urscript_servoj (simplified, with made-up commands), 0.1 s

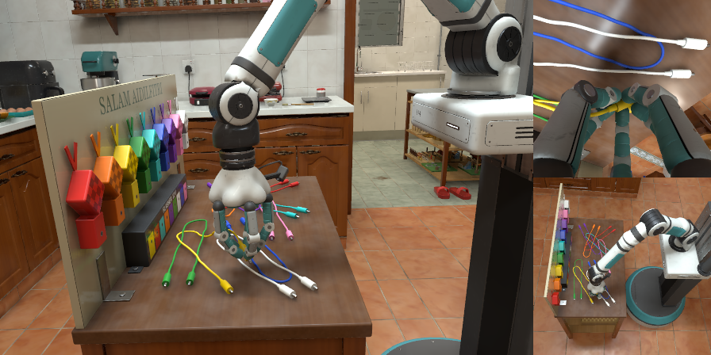R joints -25 46 96 5 38 -55, 567 249 859, -2 5 -100, 24 97 4, 15, tips 0 -15 145, 12 -5 146, 11 16 144, -7 10 146, -16 -5 145. Torso joints 722. Base. Camera 515 908 1184, 1 -96 -28, -100 0 -4
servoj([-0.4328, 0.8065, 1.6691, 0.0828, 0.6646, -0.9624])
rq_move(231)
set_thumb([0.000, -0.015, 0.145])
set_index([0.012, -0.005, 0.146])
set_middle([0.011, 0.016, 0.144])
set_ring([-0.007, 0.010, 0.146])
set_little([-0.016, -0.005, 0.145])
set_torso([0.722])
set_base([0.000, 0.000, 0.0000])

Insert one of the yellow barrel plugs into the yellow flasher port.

rq_move(255)
set_thumb([0.000, -0.009, 0.142])
set_index([0.000, 0.001, 0.138])
set_middle([0.005, 0.008, 0.139])
set_ring([0.001, -0.002, 0.137])
set_little([-0.006, -0.002, 0.139])
